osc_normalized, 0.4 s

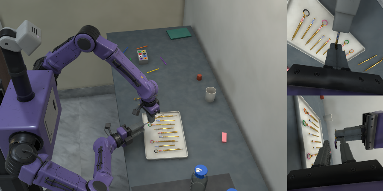R 498 111 99, 82 57 0, 0 1 100, 26. L 549 146 112, 9 6 -99, -57 82 -1, 4. Camera 491 -1011 1364, 1 73 -69, 100 -2 0

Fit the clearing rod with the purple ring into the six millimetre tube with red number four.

[0.000, 0.000, 0.000, 0.000, 0.000, 0.000, 1.00, 0.000, 0.000, 0.000, 0.000, 0.000, 0.000, 1.00]
